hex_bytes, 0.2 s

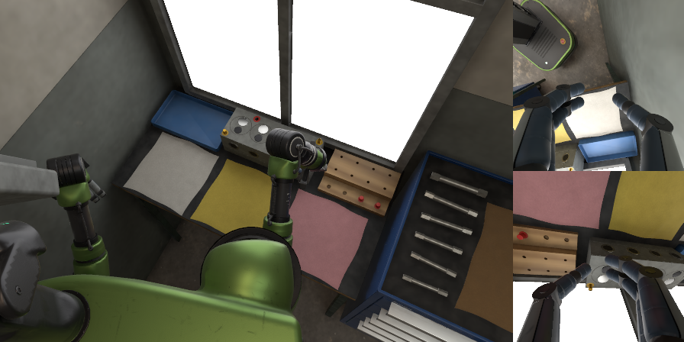R 72 1065 525, -4 97 26, -98 -8 18, 20, tips 0 -19 146, 12 18 147, -12 18 147. L -561 1034 462, 0 100 0, -69 0 72, 40, tips 0 29 146, 12 -28 147, -12 -28 147. Base. Camera 1247, -6 90 44, 100 7 0

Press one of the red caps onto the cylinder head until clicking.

83061685481C8CD7BDD81800800800800800800800800800800800800800800800AF1800800800800800800800800800800800800
